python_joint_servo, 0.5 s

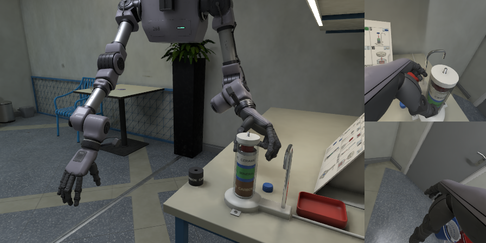R joints 39 -6 19 164 22 -165, 617 -82 786, 0 0 -100, 100 0 0, 96, tips 15 -12 123, 26 105 124, 5 106 125, -16 106 122, -40 102 103. L joints -3 14 94 -25 -51 106, 520 424 964, 64 -15 -75, -23 -97 0, 74, tips 15 -2 124, 25 -91 125, 5 -91 125, -11 -40 66, -27 -38 59. Torso joints 601. Base. Camera 1162 443 1226, -91 -32 -28, -33 94 0
right.servo_j([0.687, -0.102, 0.327, 2.866, 0.382, -2.881])
right.gripper.move(0.096)
right.move_thumb(0.015, -0.012, 0.123)
right.move_index(0.026, 0.105, 0.124)
right.move_middle(0.005, 0.106, 0.125)
right.move_ring(-0.016, 0.106, 0.122)
right.move_little(-0.040, 0.102, 0.103)
left.servo_j([-0.059, 0.236, 1.643, -0.431, -0.882, 1.846])
left.gripper.move(0.074)
left.move_thumb(0.015, -0.002, 0.124)
left.move_index(0.025, -0.091, 0.125)
left.move_middle(0.005, -0.091, 0.125)
left.move_ring(-0.011, -0.040, 0.066)
left.move_little(-0.027, -0.038, 0.059)
torso.move(0.601)
base.move(0.000, 0.000, 0.000)

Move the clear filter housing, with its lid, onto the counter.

right.servo_j([0.687, -0.101, 0.327, 2.867, 0.382, -2.881])
left.servo_j([0.014, 0.170, 1.524, -0.563, -0.823, 1.968])
left.move_thumb(0.015, -0.003, 0.124)
